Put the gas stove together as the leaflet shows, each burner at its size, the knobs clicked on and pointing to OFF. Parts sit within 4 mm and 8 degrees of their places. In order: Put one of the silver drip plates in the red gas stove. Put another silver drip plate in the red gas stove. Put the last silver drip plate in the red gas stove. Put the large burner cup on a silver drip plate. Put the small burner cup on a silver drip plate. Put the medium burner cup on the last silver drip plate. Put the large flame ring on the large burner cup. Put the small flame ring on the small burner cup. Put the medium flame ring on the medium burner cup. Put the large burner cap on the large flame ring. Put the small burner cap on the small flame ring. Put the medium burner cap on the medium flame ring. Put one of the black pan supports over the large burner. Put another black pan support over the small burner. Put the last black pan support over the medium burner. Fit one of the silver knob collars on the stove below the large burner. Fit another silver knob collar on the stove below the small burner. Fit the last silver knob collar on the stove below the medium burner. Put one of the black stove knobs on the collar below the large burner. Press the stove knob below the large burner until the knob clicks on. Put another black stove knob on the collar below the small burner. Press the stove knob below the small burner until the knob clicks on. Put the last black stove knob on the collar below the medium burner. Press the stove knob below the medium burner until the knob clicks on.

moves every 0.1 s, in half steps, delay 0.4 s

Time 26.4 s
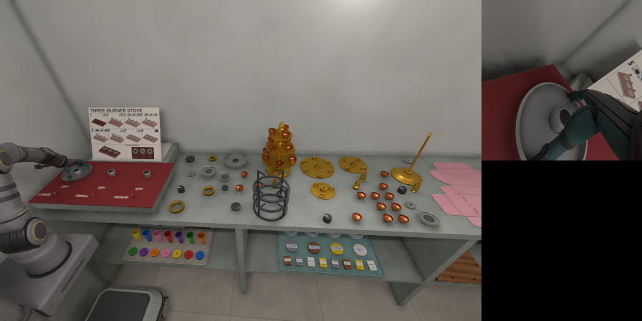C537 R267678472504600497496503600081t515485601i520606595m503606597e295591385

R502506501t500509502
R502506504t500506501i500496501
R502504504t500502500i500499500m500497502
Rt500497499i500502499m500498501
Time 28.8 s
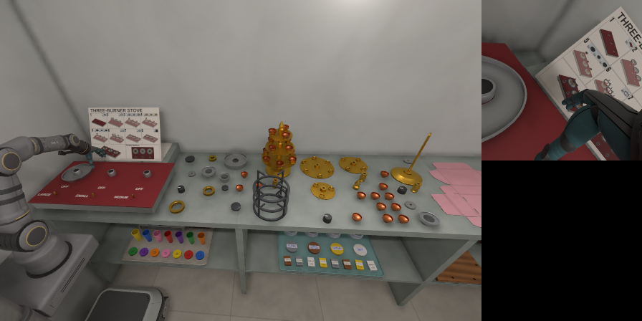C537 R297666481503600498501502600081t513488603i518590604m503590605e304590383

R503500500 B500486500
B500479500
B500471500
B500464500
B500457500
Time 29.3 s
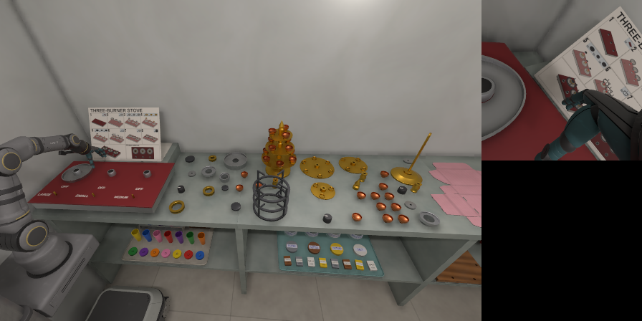C537 R298666481503600498501502600081t513488603i518590604m503590605e305590383

B500452500
B500447500
B500442500
B500437500
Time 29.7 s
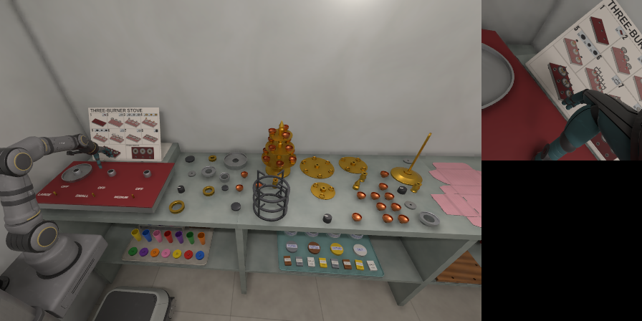C537 R310666480503600498501502600081t513488603i518590604m503590605e317590382

B500433500
B500431500
B500429500
B500428500
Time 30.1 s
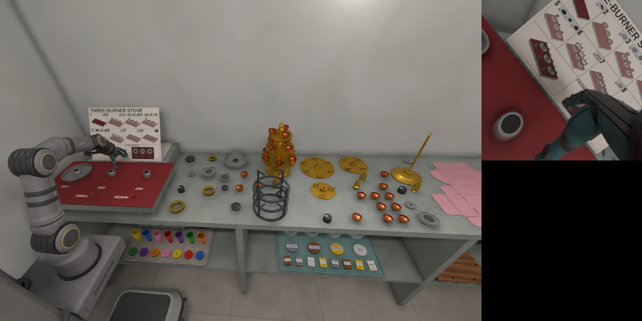C537 R333666478503600498501502600081t513488603i518590604m503590605e340590380

B500427500
B500428500
B500429500
B500431500
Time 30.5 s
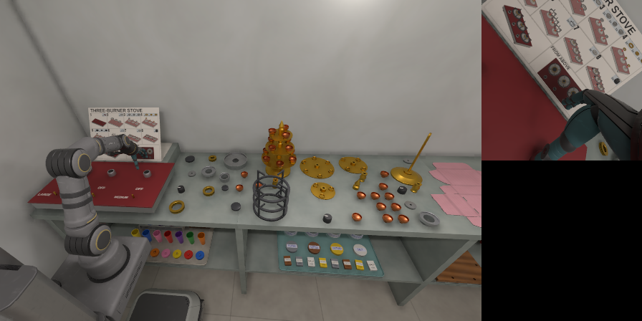C537 R362666475503600498501502600081t513488603i518590604m503590605e369590377

B500433500
B500437500
B500441500
B500446500
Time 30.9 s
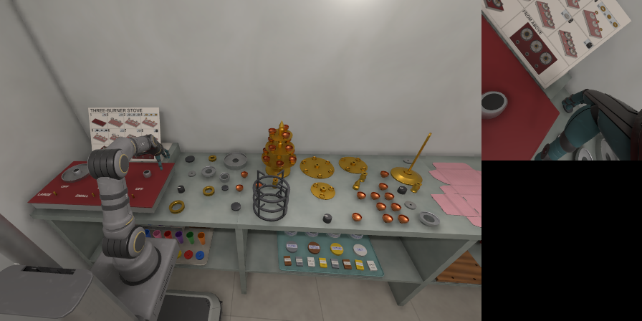C537 R397666472503600498501502600081t513488603i518590604m503590605e408590373

B500451500
B500457500
B499463500
B499470500
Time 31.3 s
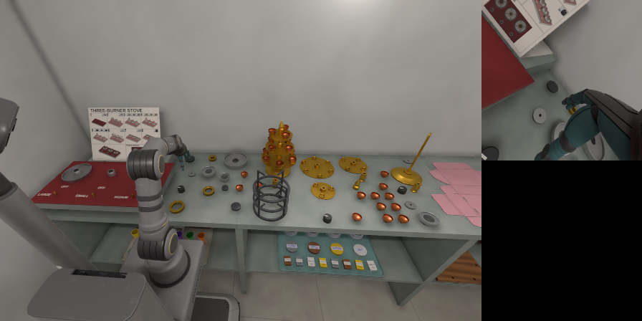C537 R421666469503600498501502600081t513488603i518590604m503590605e428590371

B500478500
B501485500
B500492500
hold
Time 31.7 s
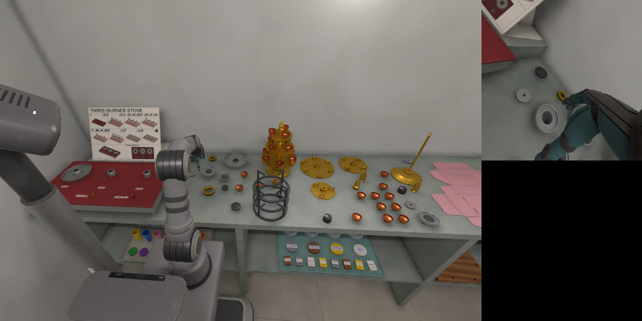C537 R440666468503600498501502600081t513488603i518590604m503590605e447590370

hold
hold
hold
R503500502i500501500m500501500
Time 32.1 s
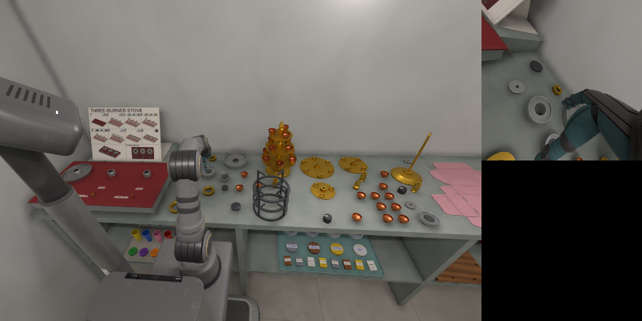C537 R447666467503600498501502600081t513488603i518590604m503590605e454590369

R508502509t500494497i500506496m500506496
R519504522t500493496i500507495m500508495
R535508542500502500500
R554514562i500504497
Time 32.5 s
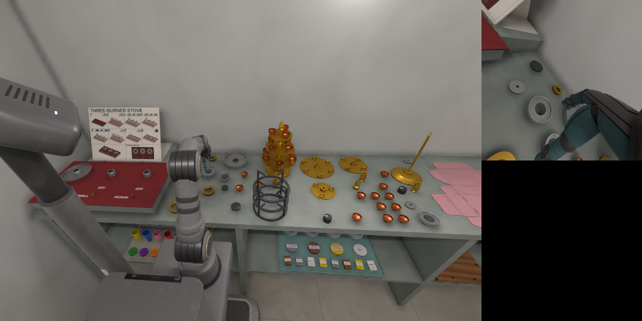C537 R447666467503600498501502600081t513488603i518590604m503590605e454590369

R569520581502504501500
R579526591502506504500
R584530598503506502500
R584532598503506502500
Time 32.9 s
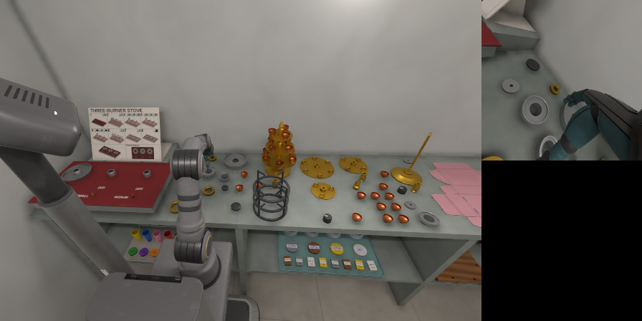C537 R451667472503600498502502600081t513482599i518595600m503598601e455591372

R582536596503506502500
R578542593503506502500
R569548581503506502500
R553550566
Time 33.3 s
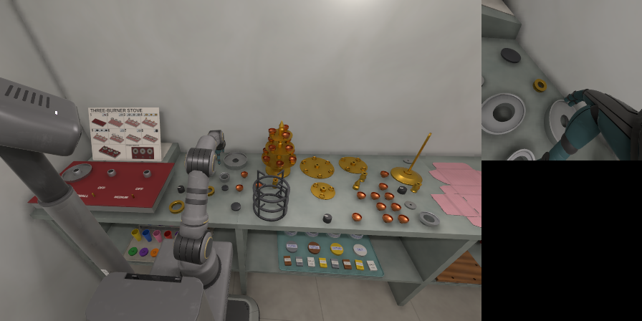C537 R464671488502600498505502600081t513482599i518597600m503598600e461600386

R537546544
R520538526
R510526513
R504514505
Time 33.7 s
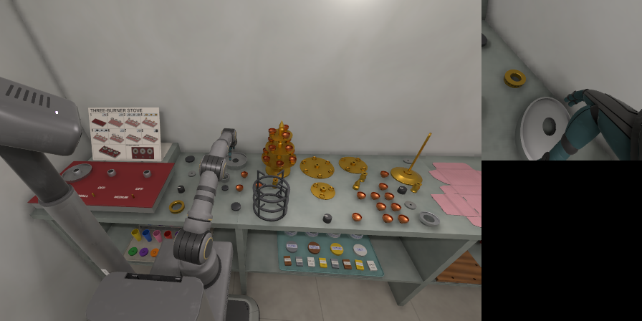C537 R479680505500600499508501600081t513482599i518597600m503598600e468623402

R502506501
hold
hold
hold
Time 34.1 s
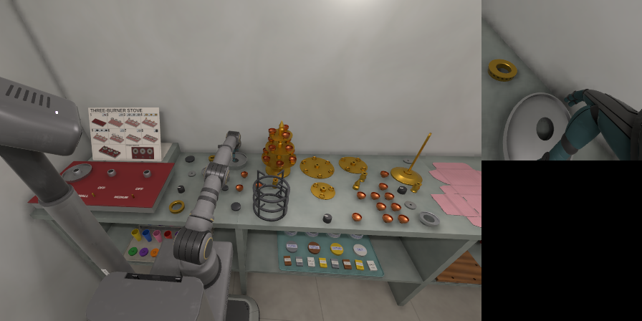C537 R481685509500600499509501600081t513482599i518597600m503598600e468632405

hold
hold
R498498499
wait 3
R500510500500502500500
